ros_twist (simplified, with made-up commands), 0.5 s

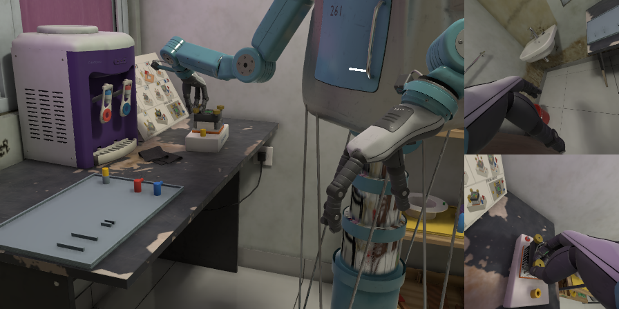R 202 -652 840, 0 0 -100, -89 -46 0, 13, tips 19 33 124, 25 59 125, 4 63 125. L 351 340 921, 0 0 -100, -100 0 0, 96, tips 15 12 123, 21 -106 124, 4 -106 125. Base. Camera 740 742 1163, -42 -86 -31, -90 43 2

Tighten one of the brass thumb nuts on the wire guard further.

right_twist: {linear: {x: 0.000, y: 0.001, z: 0.000}, angular: {x: 0.01, y: -0.01, z: -0.05}}
right_gripper: {position: 0.000}
right_thumb: {thumb_x: -0.010, thumb_y: -0.007, thumb_z: 0.009}
right_index: {index_x: -0.001, index_y: -0.003, index_z: 0.000}
right_middle: {middle_x: 0.001, middle_y: -0.002, middle_z: 0.002}
left_twist: {linear: {x: 0.000, y: 0.000, z: 0.000}, angular: {x: 0.00, y: 0.00, z: 0.00}}
left_gripper: {position: 0.096}
left_thumb: {thumb_x: 0.000, thumb_y: 0.000, thumb_z: 0.000}
left_index: {index_x: 0.000, index_y: 0.000, index_z: 0.000}
left_middle: {middle_x: 0.000, middle_y: 0.000, middle_z: 0.000}
cmd_vel: {linear: {x: -0.001, y: 0.000}, angular: {z: -0.002}}
